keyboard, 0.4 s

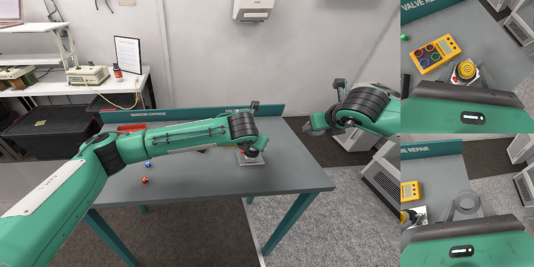R 399 359 465, 17 75 63, 98 -21 -2, 59. L 194 427 459, 42 74 53, 78 0 -63, 61. Camera 511, 0 64 77, 100 0 0

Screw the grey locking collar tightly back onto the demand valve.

R> x10 L> a1 r4 s1 z3
